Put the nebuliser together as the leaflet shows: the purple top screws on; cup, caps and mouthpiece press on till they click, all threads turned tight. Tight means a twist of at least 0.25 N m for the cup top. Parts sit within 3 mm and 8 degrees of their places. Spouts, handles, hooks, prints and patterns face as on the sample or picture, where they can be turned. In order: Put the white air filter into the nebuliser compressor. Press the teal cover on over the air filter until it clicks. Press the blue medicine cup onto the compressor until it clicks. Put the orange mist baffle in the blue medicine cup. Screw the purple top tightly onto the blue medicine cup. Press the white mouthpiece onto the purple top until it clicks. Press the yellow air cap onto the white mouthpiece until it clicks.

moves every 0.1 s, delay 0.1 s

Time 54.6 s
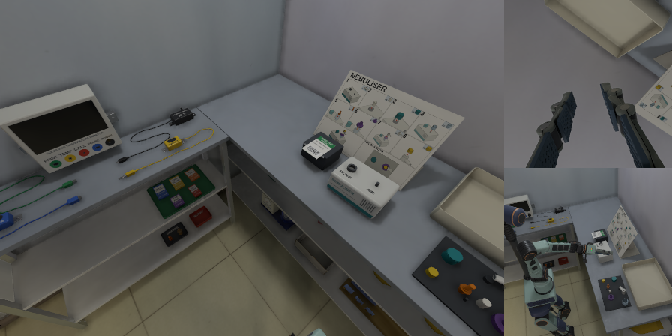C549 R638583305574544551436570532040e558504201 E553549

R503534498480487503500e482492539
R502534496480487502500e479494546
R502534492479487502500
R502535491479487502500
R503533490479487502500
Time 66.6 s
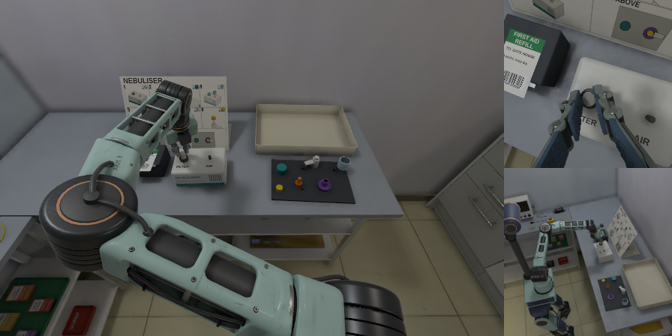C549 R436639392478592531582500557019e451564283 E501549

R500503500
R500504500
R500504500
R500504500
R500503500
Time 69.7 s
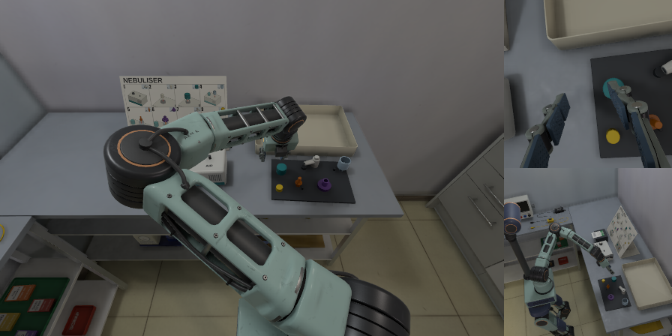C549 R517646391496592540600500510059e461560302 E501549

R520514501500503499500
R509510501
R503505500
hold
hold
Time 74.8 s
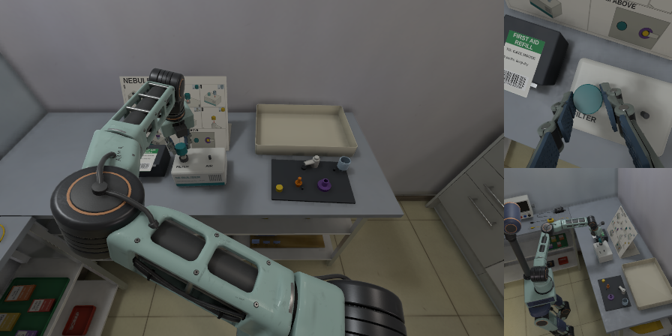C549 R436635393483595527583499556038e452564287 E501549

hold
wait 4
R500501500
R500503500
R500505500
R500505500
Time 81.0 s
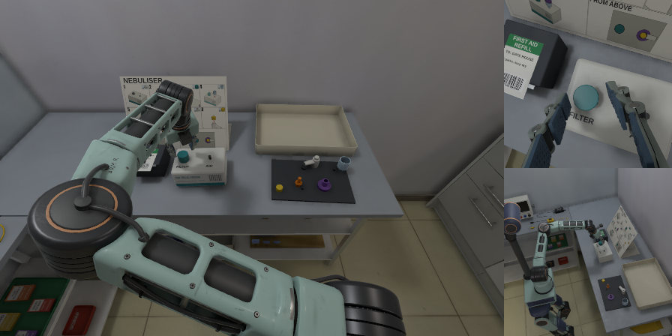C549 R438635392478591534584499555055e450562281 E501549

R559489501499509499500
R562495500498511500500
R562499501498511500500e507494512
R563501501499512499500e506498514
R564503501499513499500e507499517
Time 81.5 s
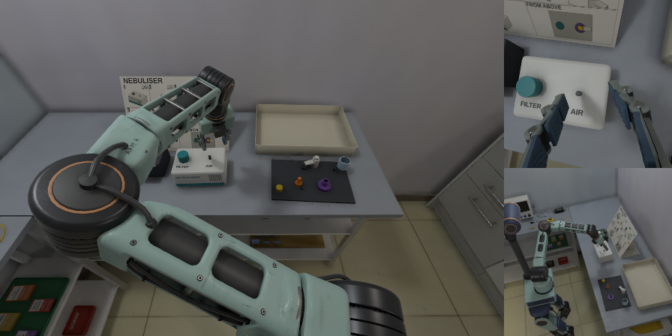C549 R469630392484592536592500540062e454555284 E501549

R563503501499513499500e508499519
R563505501499514499500e509500521
R562506501500514499500e510501522
R564507501500514499500e512502525
R564507501500514499500e513503526
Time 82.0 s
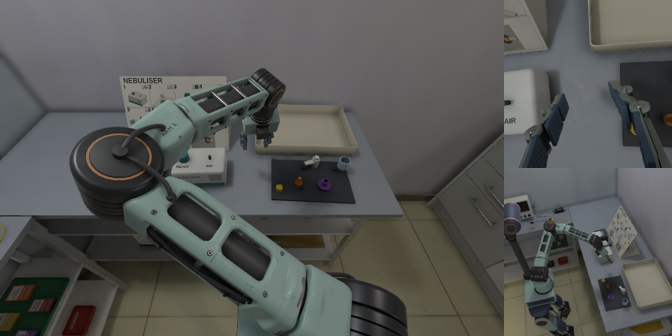C549 R504632393494593537599500515062e459554295 E501549

R563508501501514499500e515504527
R562508501501514499500e518505529
R562508500501514499500e521505530
R563509501502513499500e524506531
R564510501502512499500e527507532
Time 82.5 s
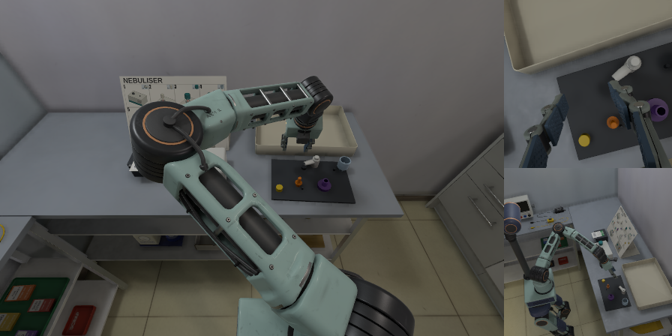C549 R539636393505592539599499489062e469556311 E501549

R563510501502511500500e530508532
R560511501502510500500e532508530
R557511501502509499500e532509527
R548510501502507499500e530509523
R537509501501505499500e524508517
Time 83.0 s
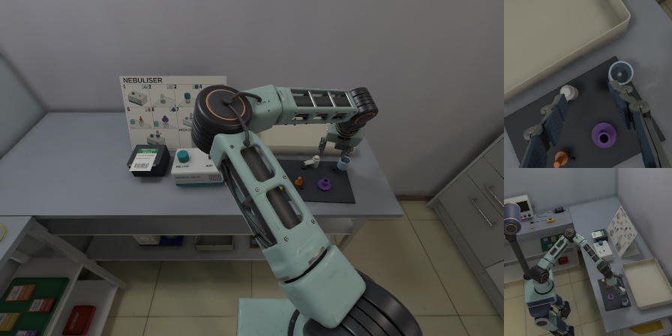C549 R573642394513591540595500469062e487560329 E501549

R524507501501503500500e516506511
R513506501501502500500e510505507
R506503501e504502503
hold
hold
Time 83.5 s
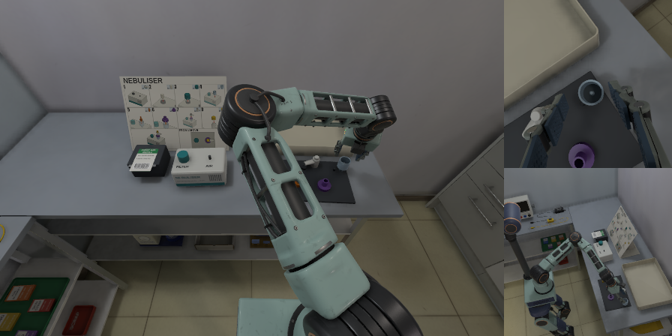C549 R585646395515590540593501464062e496563335 E501549

hold
R500503500
R501508501
R502514502
R502519503499500499500
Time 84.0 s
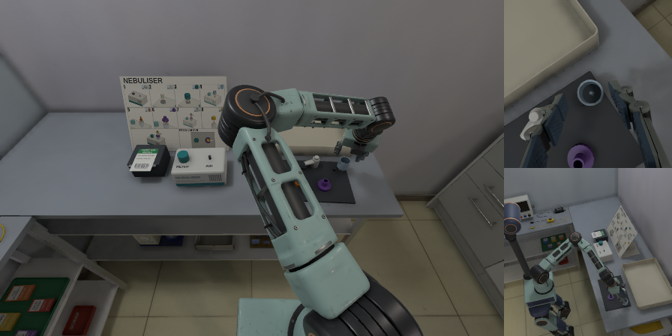C549 R586647395515590540593500464062e496564335 E501549

R502522504
R501522504e502515505
R502515503e501513504
R501509501e500507502
R500504501500500500500
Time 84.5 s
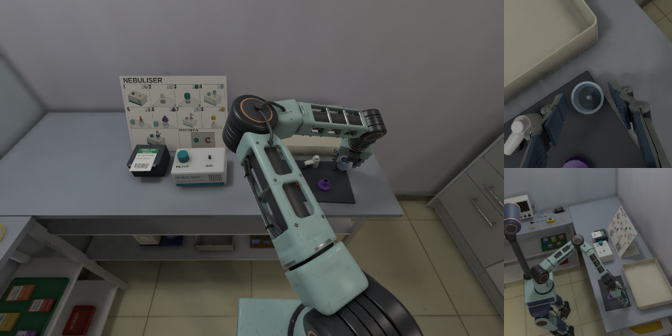C549 R587657397516590539593499464062e497570338 E501549

hold
hold
hold
R500500500500500500460
R500500500500500500460
R500500500500500500460
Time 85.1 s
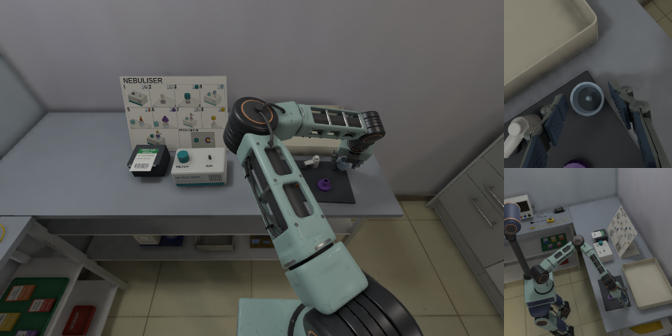C549 R587659397516590539593499464062e498571338 E501549

R500500500500500500460
R500500500500500500490
R500500500500500500490
R500500500500500500490
hold
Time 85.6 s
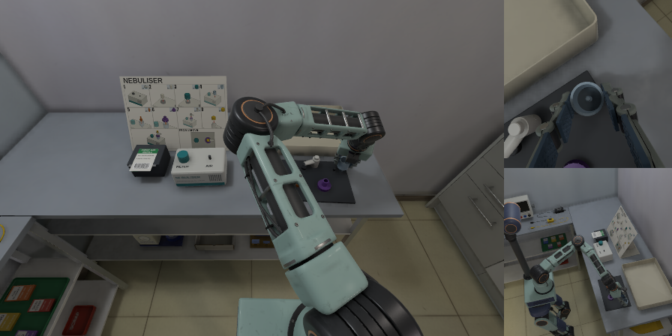C549 R587659397516590539593499464041e498571338 E501549

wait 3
R500494500
R499486500
R495475499500498500500
R487468499499496500500e490482490
R471464499499494500500e481481484
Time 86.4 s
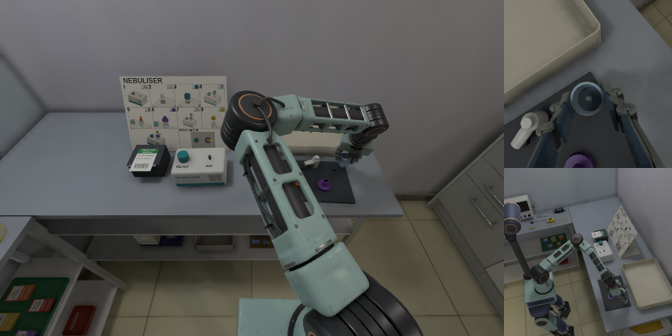C549 R585651397516590540594499466041e497567336 E501549

R454467499498492501500e471481477
R443473499498490500500e466482471
R438479499498488500500e466485469
R435484498499487501500e467488468
R435487498499487501500e471490468
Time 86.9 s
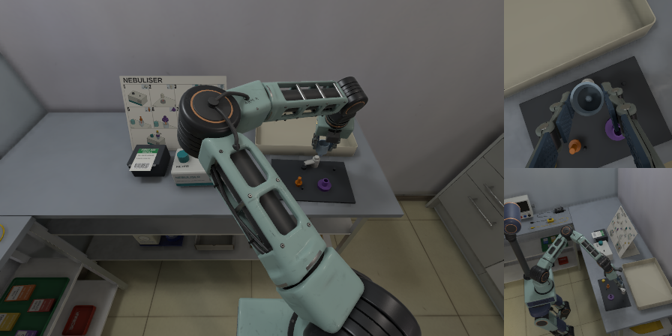C549 R557635396509591540599498483041e481557323 E501549

R434490499499486501500e474491468
R434491499499486501500e477493469
R435493499500486501500e479495469
R434494498500486501500e481496470
R433495498500485501500e483497471
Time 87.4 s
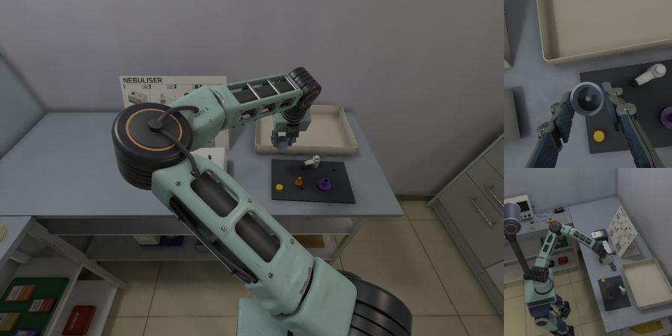C549 R521630395497592539600499509041e466553305 E501549

R434497498501486501500e485499473
R434498499501487501500e486501474
R434498498501488501500e487503475
R435501498501489501500e489505478
R438502498502490501500e490506481
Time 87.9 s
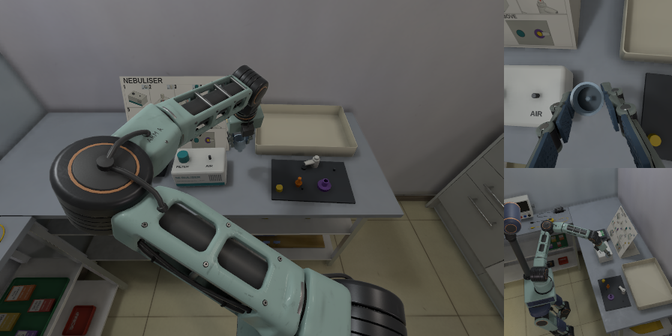C549 R484629394487591539594499533041e457554289 E501549

R447503499502492501500e492506485
R457503499501494501500e494506490
R472504499501496501500
R484505500
R494503500500499501500
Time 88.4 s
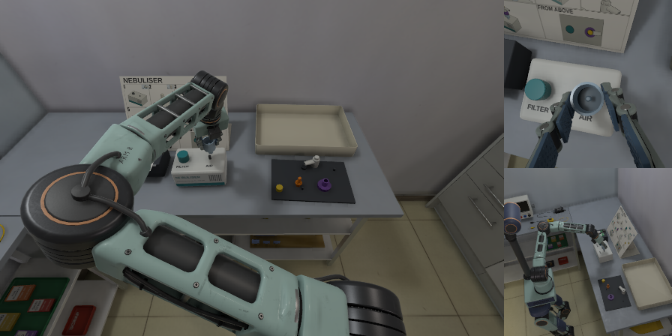C549 R460631393482590539590499544041e453557281 E501549

R499501500
hold
hold
R500500500
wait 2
R500501500
R500503500
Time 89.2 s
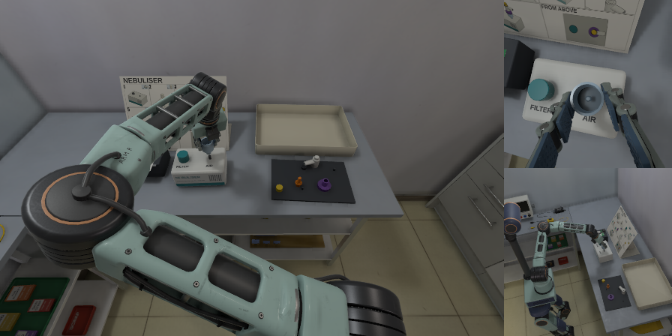C549 R459631393481590539589500545041e452557281 E501549

R501505500500500499500
R501505500
R500505499
R500504499
R500504500
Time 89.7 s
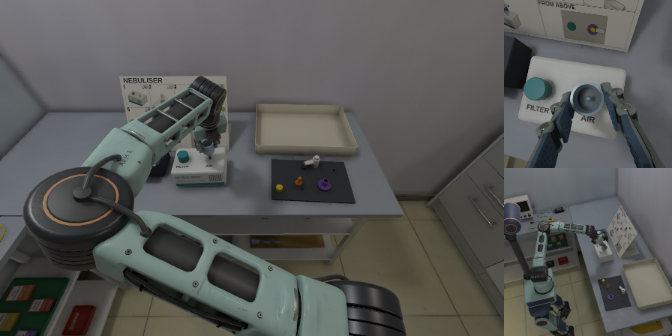C549 R460634392482590539589499545041e452558281 E501549

R500504501
R500504500
R500504500
R500505500
R500505500
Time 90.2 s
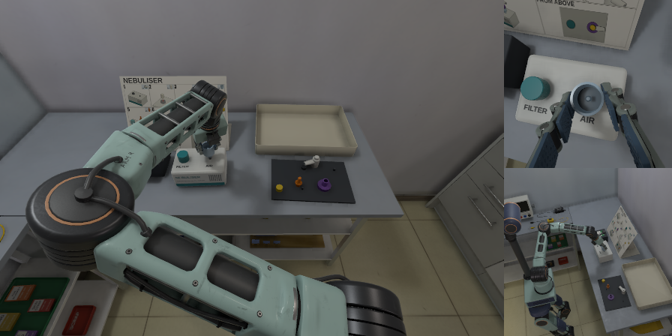C549 R460636393482590539589499545041e452559282 E501549

R500505500
R500505500
R500504500
R500502500
hold
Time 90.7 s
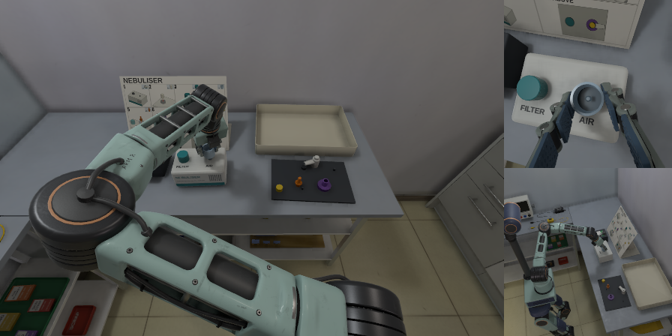C549 R460639393482590539589499545041e451560282 E501549

R500501500
hold
R500502500
R500505500
R501507500
R501510500
R501512499
R501515499e497509500
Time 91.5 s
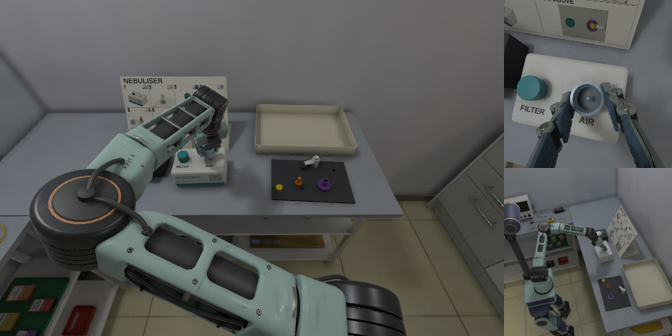C549 R459639393481590539589499545041e451560283 E501549

R501517499e496511500
R501519499
R501518499
hold
hold
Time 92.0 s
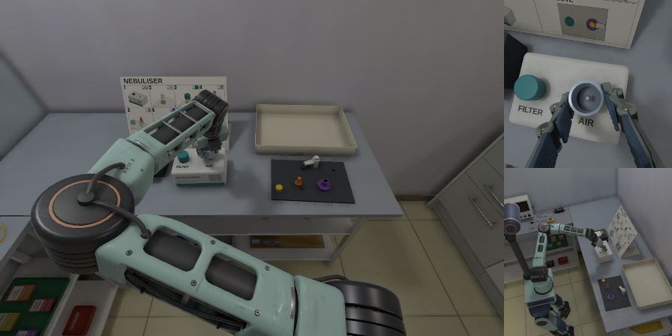C548 R459641393481589540589499545041e451562283 E501549

R501507500
R500501500
R501500500
hold
hold
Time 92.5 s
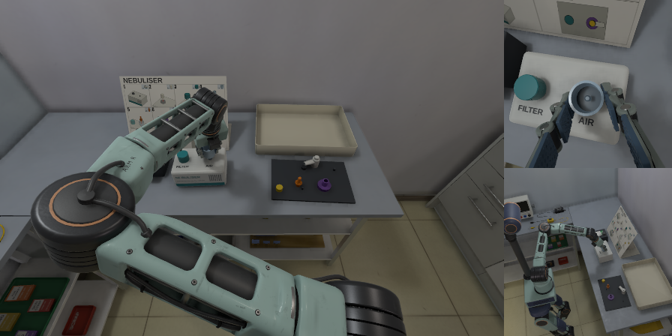C549 R460640393482590539589499545041e451561282 E501549

R501500500500500499513
hold
hold
hold
hold
hold
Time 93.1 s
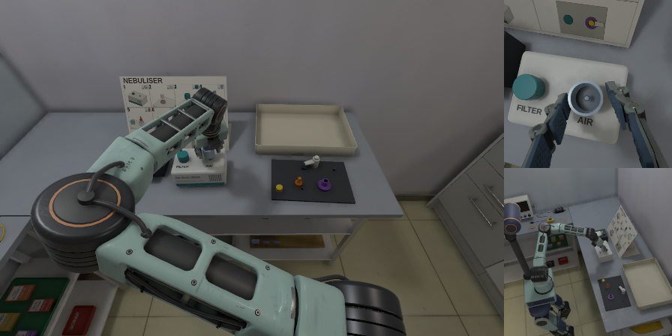C549 R460640393482590539589498545054e451562282 E501549

R500497500
R500494500
R499488500
R499484501
R499482501
R499483502
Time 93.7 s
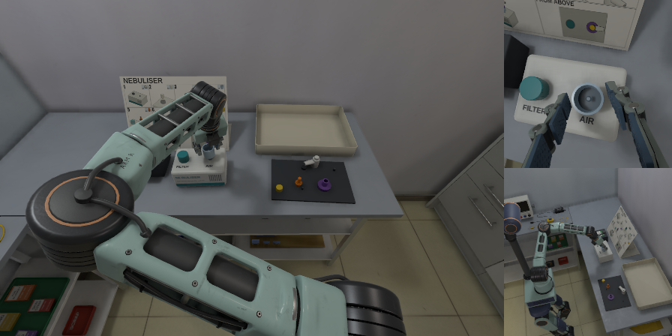C549 R460636393482590539589498545054e452559282 E501549

R498488502
R498493502e500501501
hold
hold
R500500500
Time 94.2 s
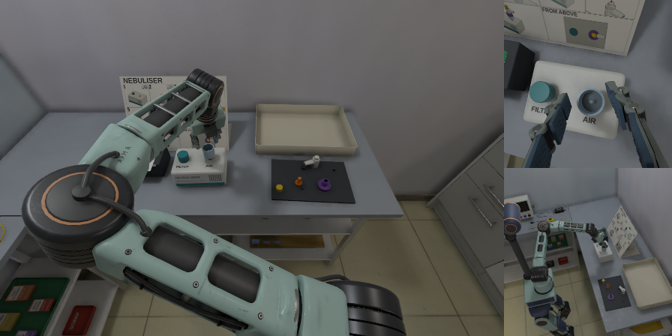C549 R459630394482590539589498545054e452558282 E501549

R500500500500500501472
hold
hold
hold
hold
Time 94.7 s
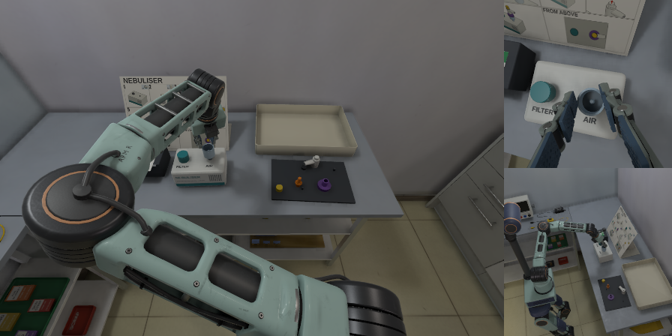C549 R459630394481590539589499545035e453557282 E501549

hold
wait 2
R500503501
R500505501500501499500
R500506500
R499505500500500500500
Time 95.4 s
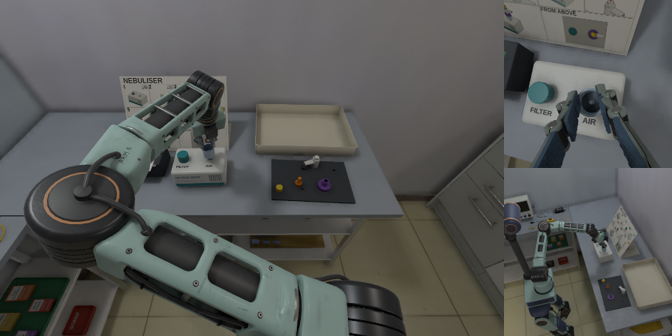C549 R459631394483590539590498544026e452558282 E501549

R500507500
R500509500
R500511499
R500513499
R500515499
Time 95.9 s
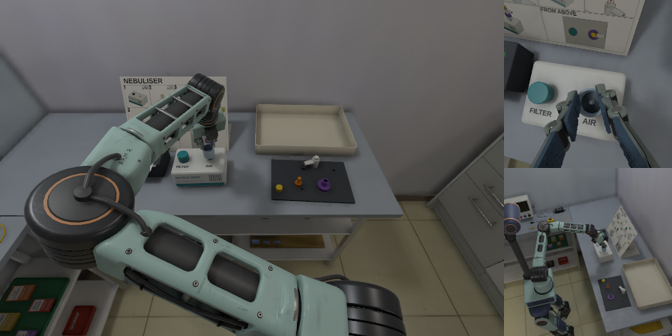C549 R459632394482590540590499544026e452558282 E501549

R500517499
R500517499
hold
hold
R500520498
R500522498
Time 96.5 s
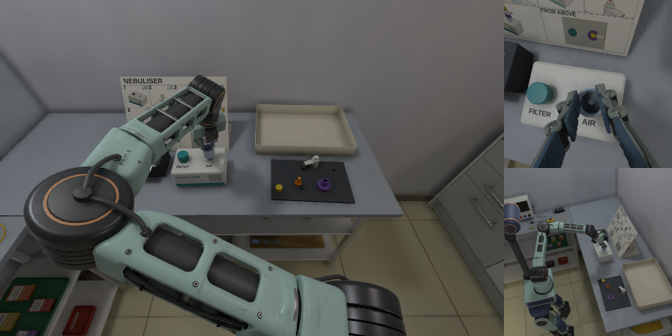C548 R459632395481589541590498544026e452558282 E501549

R500524498
R501527498
hold
hold
R500524498
R500520499
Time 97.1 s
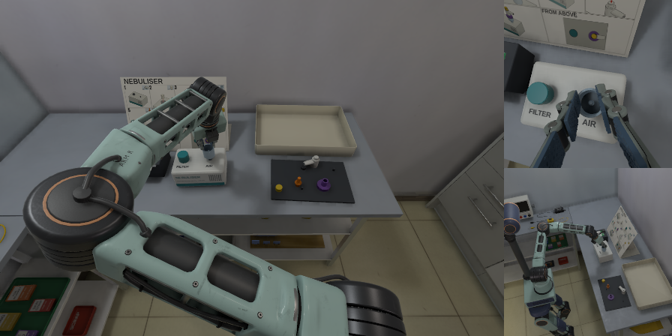C548 R458632395481589542589499545026e451559283 E501549

R500514499
R500507499e499505503
R500500500
R500495500
R500493500
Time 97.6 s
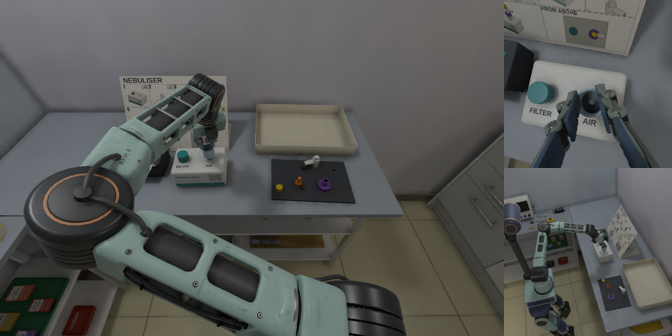C549 R459632394482590539589499545026e452558282 E501549

R500492500
R500495500
hold
hold
hold
R501496500
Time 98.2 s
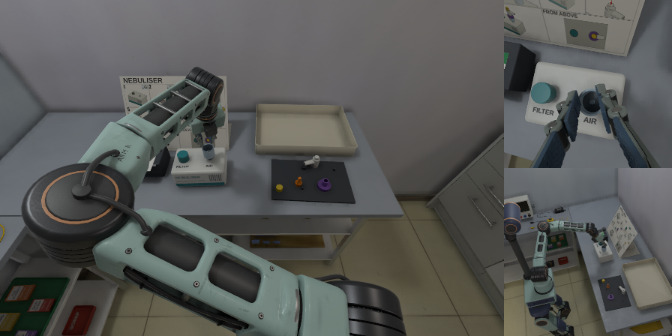C549 R459629394482590539590499544026e453557282 E501549

R505492499500501500506
R517492496500503500500
R531495492499504500500
R544501489499506500500e503494501
R554507487499509500500e502497503
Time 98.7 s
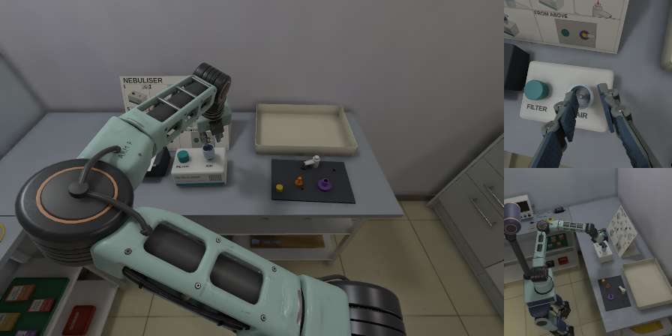C549 R466626392484591539591499541032e454554281 E501549

R558512486499512500500e503498506
R559514486498513500500e504499510
R560516486498513499500e504501513
R559517486499514499500e505502516
R559518486499514500500e506503520
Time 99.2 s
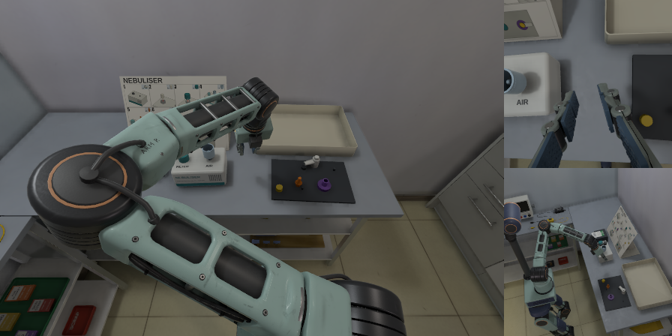C549 R495631385490591540597500523032e456553285 E501549

R558519487500513500500e508505524
R558520487500512499500e510506527
R554520488500511499500e512506528
R545518490500508499500e513507527
R535515492500506499500e511507522
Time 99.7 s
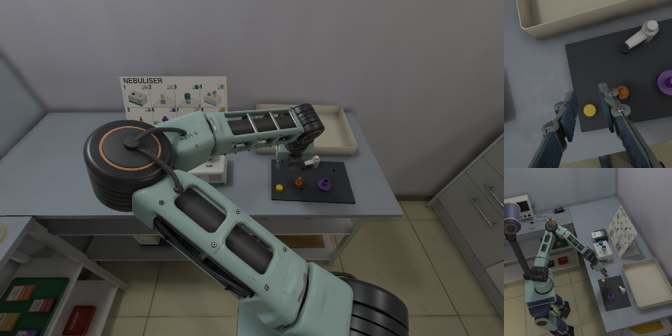C549 R527642378500591541600500499032e461555299 E501549

R523512495e508506516
R513509498500502500500e505505511
R505505500
hold
hold
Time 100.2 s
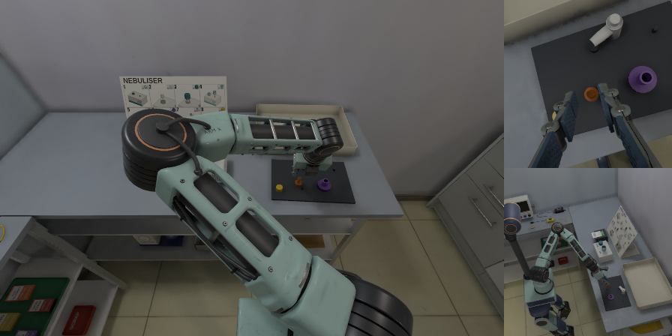C549 R541649375503591541600500491032e466557307 E501549

R500503500
R500508501
R500514503499501499500
R500518504
R500515504500500499500
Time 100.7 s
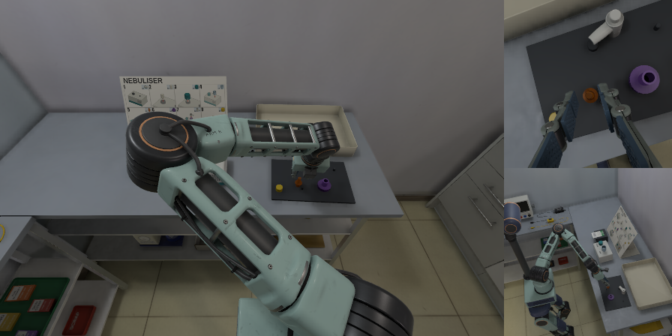C549 R541653376504592540600499490032e466559309 E501549

R500510502e499509503
Re499505501
R500501500
hold
hold
R500500500500500500477
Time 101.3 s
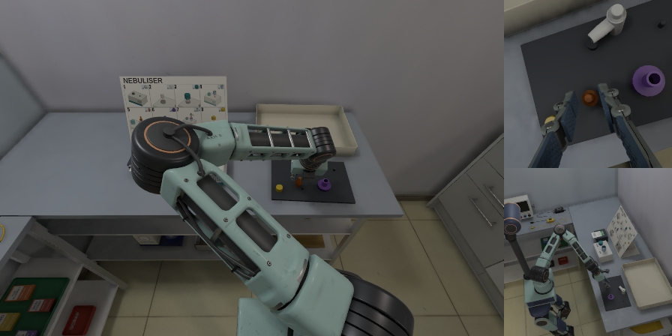C549 R541657377505592540600499490032e465562310 E501549

hold
hold
hold
R500500500500500500496
hold
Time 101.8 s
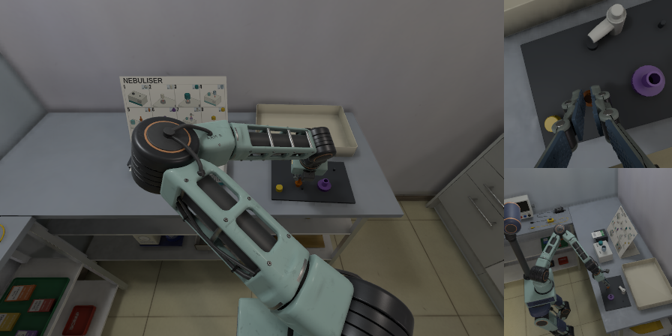C549 R541657377505592540600499490011e465562310 E501549

hold
hold
R499495500
R499489500
R497479500500499500500e500489493
R492471502500497500500e498485488
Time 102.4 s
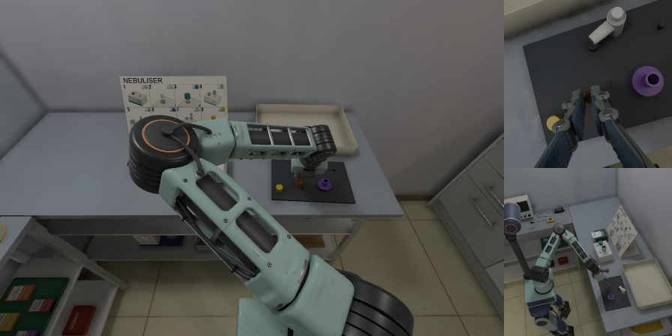C549 R541654377505592540600499490011e465561309 E501549

R479466504499494500500e494483480
R464464507499492500500e490484472
R454466509499491500500e488487469
R449470511499490500500e489490470
R447475511500488500500e491493474
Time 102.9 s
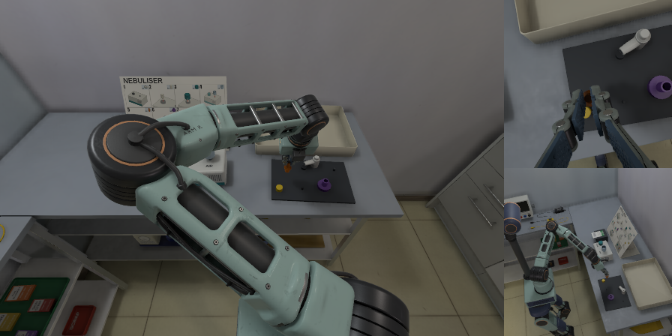C549 R529638379501592540600498500011e461553297 E501549

R444477512500487501500e492495477
R443480512500488501500e494496480
R443482511500488501500e495497483
R442484511501488501500e495499486
R442486512501488501500e496501490
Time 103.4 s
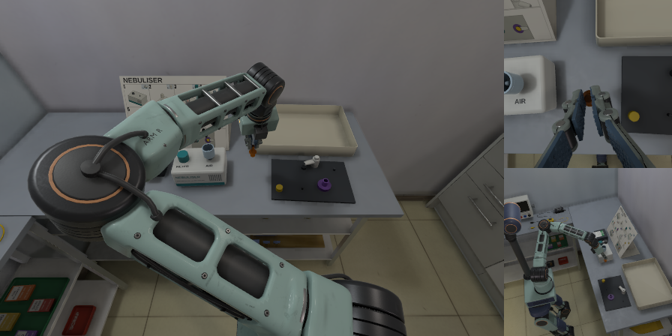C549 R496623386492592538597498524011e457550284 E501549

R443489512501489501500
R447492511501491500500
R456497509501493500500
R464502507501495501500
R477505505501497502500
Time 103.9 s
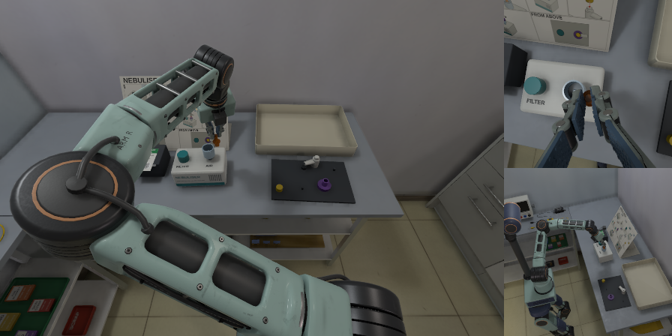C549 R466618392486592537591497542011e455552281 E501549

R490507502501498501500
R497505501
hold
hold
hold
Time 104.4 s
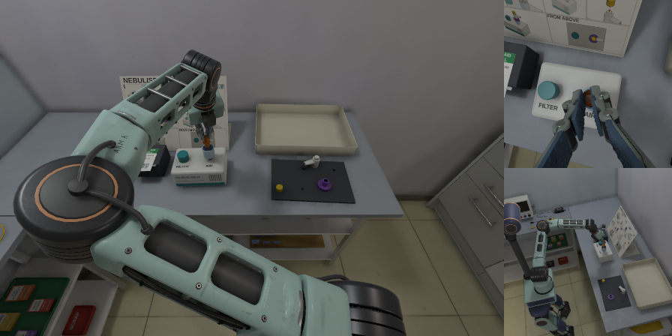C549 R459621393483591537589498545011e454553281 E501549

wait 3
R500501500
R500503499
R500504499
R500505500
R500505500e497506500
R501505500
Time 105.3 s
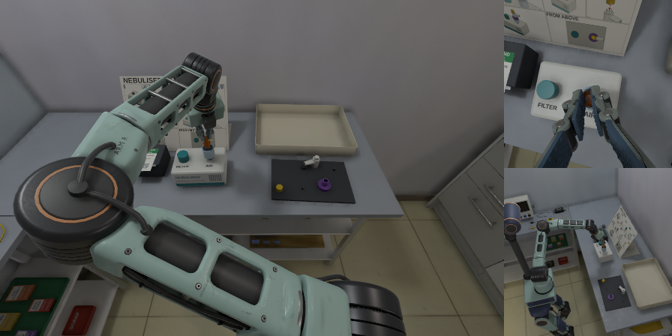C549 R459622393483591537589498545011e454554281 E501549

R500504499
R500504500
R500504500
R500505500
R500504500
